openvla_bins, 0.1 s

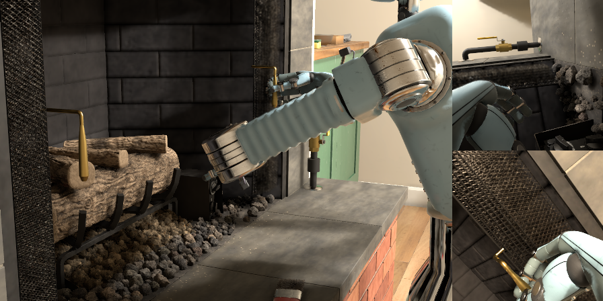R 123 -164 1740, -89 29 -35, -41 -20 89, 0, tips 15 80 125, 23 91 126, 7 96 127, -11 101 122, -28 95 106. L -9 54 1728, -69 47 56, -54 18 -82, 108, tips 16 -23 126, 25 -155 127, 6 -155 127, -11 -156 122, -28 -156 103. Camera 548, 0 -98 -21

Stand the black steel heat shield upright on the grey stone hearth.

128 128 128 128 128 128 0 128 128 128 128 128 128 128 128 128 128 128 128 128 128 128 124 133 136 128 128 128 255 128 128 128 128 128 128 128 128 128 128 128 128 128 128 128
